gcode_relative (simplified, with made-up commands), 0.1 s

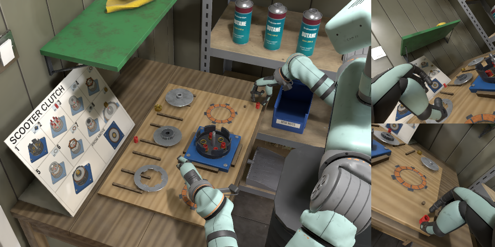R 321 -415 47, 9 19 -98, 98 -19 5, 14, tips 12 21 104, 12 58 106, 6 37 63. L 430 51 115, 36 -54 -76, -71 36 -60, 19, tips 14 -18 90, 14 -62 91, 5 -37 63. Base. Camera 155 795 1043, 26 -69 -68, -94 -35 0

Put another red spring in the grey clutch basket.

T1 G91 G1 X-0.2 Y0.2 Z-2.4 A0.0 B0.0 C0.0 S6.6
T2 G91 G1 X0.0 Y0.0 Z0.0 A0.0 B0.0 C0.0 S19.5
